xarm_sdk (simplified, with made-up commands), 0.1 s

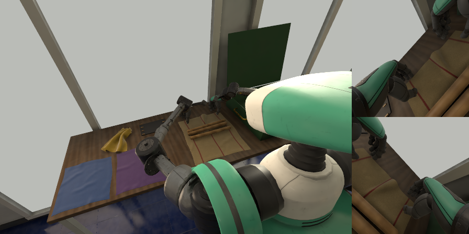R 660 -111 38, -1 0 -100, 96 26 -1, 33, tips 15 23 124, 21 71 125, 4 71 125, -12 71 122, -27 73 110. L 657 77 31, -2 1 -100, -97 25 2, 33, tips 15 -23 124, 21 -71 126, 4 -71 125, -12 -72 122, -28 -73 109. Base. Camera -90 318 700, 75 -17 -63, -29 -95 -8
right.set_servo_cartesian([660.0, -110.6, 37.9, -179.4, -0.2, 105.2])
right.set_gripper_position(292)
right.move_thumb(14.8, 22.8, 124.3)
right.move_index(20.8, 70.6, 125.1)
right.move_middle(3.7, 71.0, 125.2)
right.move_ring(-12.4, 71.0, 121.9)
right.move_little(-27.1, 73.3, 109.6)
left.set_servo_cartesian([657.1, 76.6, 30.7, 178.7, 0.0, -104.7])
left.set_gripper_position(290)
left.move_thumb(14.6, -23.0, 124.2)
left.move_index(21.0, -70.5, 125.6)
left.move_middle(4.0, -70.9, 125.2)
left.move_ring(-12.4, -71.7, 121.9)
left.move_little(-27.8, -73.2, 109.3)
base.move(0.0, 0.0, 0.0)

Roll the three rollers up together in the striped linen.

right.set_servo_cartesian([659.3, -110.8, 35.5, -179.4, -0.2, 105.2])
right.set_gripper_position(294)
right.move_thumb(14.6, 23.1, 124.4)
right.move_index(20.6, 70.3, 125.6)
right.move_middle(3.7, 71.4, 124.9)
right.move_little(-27.0, 73.2, 109.6)
left.set_servo_cartesian([656.4, 76.4, 28.3, 178.7, 0.0, -104.7])
left.move_thumb(14.8, -22.6, 124.9)
left.move_index(21.0, -70.6, 125.6)
left.move_middle(4.1, -70.5, 125.9)
left.move_ring(-12.4, -71.7, 121.8)
left.move_little(-27.0, -73.8, 109.3)
base.move(0.0, 0.1, 0.0)
